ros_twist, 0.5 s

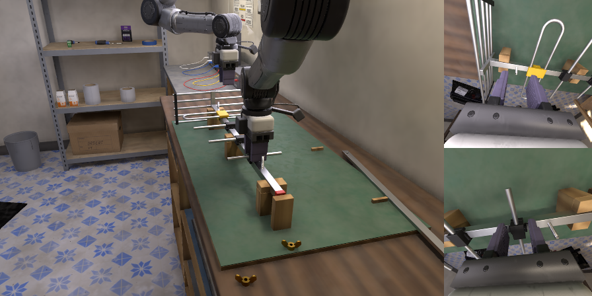R 10 -247 107, 0 -1 -100, -3 -100 1, 38. L 52 138 198, 0 0 -100, -3 -100 0, 36. Base. Camera -277 -950 463, 25 87 -41, 96 -28 0

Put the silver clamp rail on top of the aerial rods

right_twist: {linear: {x: 0.139, y: -0.059, z: 0.057}, angular: {x: 0.00, y: 0.00, z: 0.61}}
right_gripper: {position: 0.038}
left_twist: {linear: {x: 0.000, y: 0.000, z: 0.000}, angular: {x: 0.00, y: 0.00, z: 0.00}}
left_gripper: {position: 0.036}
cmd_vel: {linear: {x: 0.000, y: 0.000}, angular: {z: 0.000}}
